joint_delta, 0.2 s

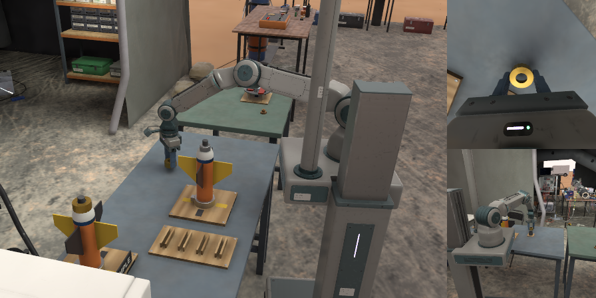R joints -62 78 22 51 -26 55 -38, 283 641 795, 0 0 -100, 87 50 0, 48. Torso joints 598. Base. Camera -1269 368 1685, 88 3 -47, 5 -100 3

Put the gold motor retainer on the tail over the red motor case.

R514451523560478502406490 B500500500
